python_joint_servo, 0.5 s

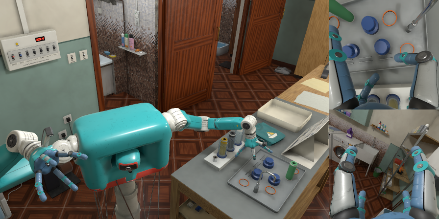R joints 45 82 15 130 -102 63 -32, 412 -291 1447, 90 44 -7, 39 -86 -33, 126, tips 0 -73 123, 72 0 123, 0 72 123, -72 0 123. L joints -28 50 53 105 -123 97 -63, 192 709 977, 25 18 -95, 80 -59 10, 43, tips 0 34 115, 96 0 109, 0 -23 111, -96 0 108. Torso joints 514. Base. Camera 1012 -294 1996, -76 39 -52, 45 89 2
right.servo_j([0.791, 1.430, 0.265, 2.264, -1.782, 1.102, -0.558])
right.gripper.move(0.126)
right.move_thumb(0.000, -0.073, 0.123)
right.move_index(0.072, 0.000, 0.123)
right.move_middle(0.000, 0.072, 0.123)
right.move_ring(-0.072, 0.000, 0.123)
left.servo_j([-0.490, 0.870, 0.929, 1.833, -2.140, 1.692, -1.092])
left.gripper.move(0.043)
left.move_thumb(0.000, 0.034, 0.115)
left.move_index(0.096, 0.000, 0.109)
left.move_middle(0.000, -0.023, 0.111)
left.move_ring(-0.096, 0.000, 0.108)
torso.move(0.514)
base.move(0.000, 0.000, 0.000)

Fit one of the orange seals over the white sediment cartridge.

right.servo_j([0.789, 1.430, 0.267, 2.264, -1.783, 1.102, -0.559])
left.servo_j([-0.032, 1.020, 0.511, 1.257, -2.255, 1.681, -1.014])
left.gripper.move(0.021)
left.move_thumb(0.000, 0.021, 0.111)
left.move_middle(0.000, -0.014, 0.111)
